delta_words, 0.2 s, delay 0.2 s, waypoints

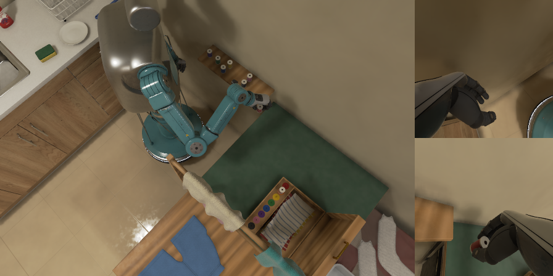R 180 1243 615, 7 100 1, 99 -7 11, 20, tips 15 27 125, 21 62 126, 4 62 125. L -286 1714 1134, -20 94 -27, -55 -34 -76, 30, tips 15 -24 124, 21 -69 125, 4 -69 125. Base. Camera 2226, -5 94 35, 100 6 0

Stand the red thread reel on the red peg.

R right 34 down 10 near 88 cw 10 close 15t501511497i500493498m500497499 L right 0 open 1t500500500 B500501501
